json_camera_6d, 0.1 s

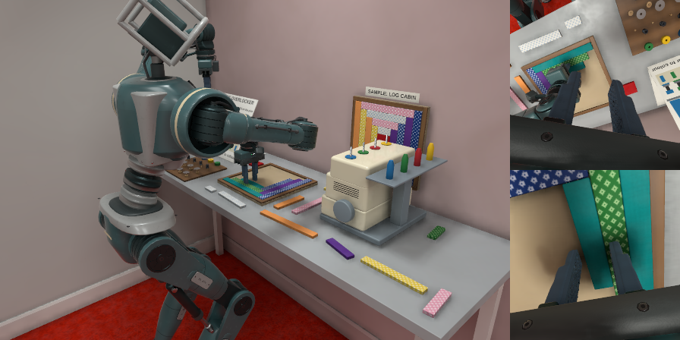R -18 34 1494, 3 93 36, -78 25 -57, 32. L -171 -280 1425, 3 93 36, -4 -36 93, 32. Base. Camera 610, -3 -93 -36
{"right": {"position": [-0.018, 0.034, 1.494], "rotation": [0.621, 0.264, -0.738, -0.783, 0.249, -0.570], "gripper": 0.032}, "left": {"position": [-0.171, -0.280, 1.425], "rotation": [-0.999, 0.041, -0.029, -0.041, -0.360, 0.932], "gripper": 0.032}, "base": [0.000, 0.000, 0.000]}

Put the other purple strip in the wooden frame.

{"right": {"position": [-0.018, 0.018, 1.485], "rotation": [0.617, 0.265, -0.740, -0.786, 0.248, -0.566], "gripper": 0.032}, "left": {"position": [-0.171, -0.280, 1.425], "rotation": [-0.999, 0.041, -0.029, -0.041, -0.359, 0.932], "gripper": 0.032}, "base": [0.000, 0.000, 0.000]}
